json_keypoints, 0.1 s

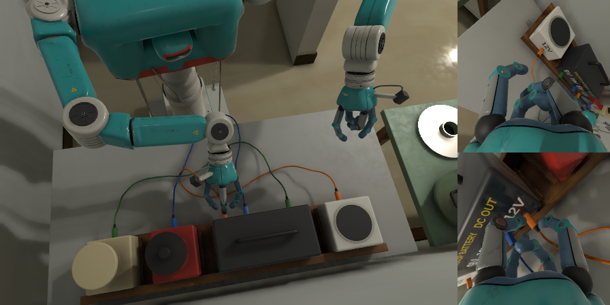R 600 34 65, 75 -13 -65, -64 12 -76, 0, tips 0 -25 123, 20 0 123, 0 -17 79, -20 0 123. L 538 377 188, 66 -6 -75, 75 -5 66, 0, tips 0 -17 96, 21 0 123, 0 16 68, -21 0 123. Base. Camera 724 9 840, -32 9 -94, 26 97 1
{"right": {"points": [510.3, 49.5, 143.1, 606.3, 32.5, 72.4, 593.4, 34.9, 57.3], "thumb": [0.0, -24.6, 123.4], "index": [19.6, 0.0, 123.5], "middle": [0.0, -16.9, 79.1], "ring": [-20.0, 0.0, 123.1]}, "left": {"points": [459.0, 383.6, 277.8, 545.4, 376.2, 194.2, 530.4, 377.1, 181.0], "thumb": [0.0, -17.5, 95.6], "index": [21.5, 0.0, 123.1], "middle": [0.0, 16.2, 67.9], "ring": [-21.4, 0.0, 123.3]}, "base": [0.0, 0.0, 0.000]}

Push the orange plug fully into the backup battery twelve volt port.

{"right": {"points": [510.1, 47.0, 140.5, 606.1, 30.0, 69.8, 593.3, 32.5, 54.7], "thumb": [0.0, -24.7, 123.4], "index": [19.7, 0.0, 124.3], "middle": [0.0, -17.1, 78.2], "ring": [-20.5, 0.0, 122.6]}, "left": {"points": [459.0, 383.6, 277.8, 545.5, 376.2, 194.3, 530.2, 377.1, 180.8], "thumb": [0.0, -23.1, 85.2], "index": [21.7, 0.0, 123.1], "middle": [0.0, 16.3, 76.2], "ring": [-21.2, 0.0, 123.2]}, "base": [-0.1, 0.0, 0.000]}
